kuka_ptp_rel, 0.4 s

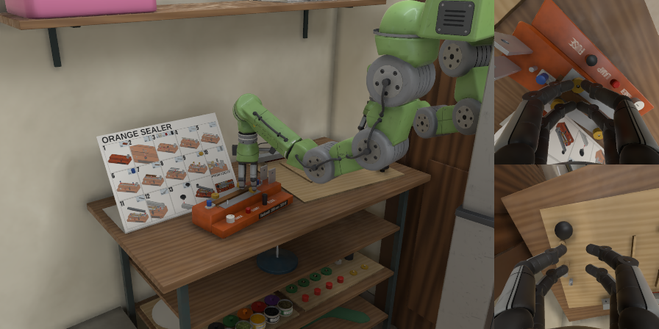R joints 25 -26 82 60 112 157 22, 421 -360 135, 0 0 -100, 43 90 0, 28, tips 18 -22 146, 18 22 146, -18 22 147, -18 -22 147. L joints -2 11 37 65 118 150 69, 555 182 88, 0 0 -100, -63 78 0, 9, tips 19 13 146, 18 -12 145, -18 -7 144, -18 7 144. Torso joints 715. Base. Camera -373 1157 716, 64 -67 -38, -73 -69 -1

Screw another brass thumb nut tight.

R: PTP_REL {A1 -0.03, A2 0.30, A3 -0.19, A4 -0.18, A5 0.03, A6 -0.05, A7 0.07}
L: PTP_REL {A1 -1.45, A2 -2.39, A3 7.44, A4 -7.52, A5 3.98, A6 -4.96, A7 -44.96}
L: GRIP(0.0)
L: SET_thumb({thumb_x -0.6, thumb_y -2.1, thumb_z 0.1})
L: SET_index({index_x 0.0, index_y 0.0, index_z 0.8})
L: SET_middle({middle_x 0.0, middle_y 0.7, middle_z 0.0})
L: SET_ring({ring_x 0.0, ring_y -0.2, ring_z 0.0})
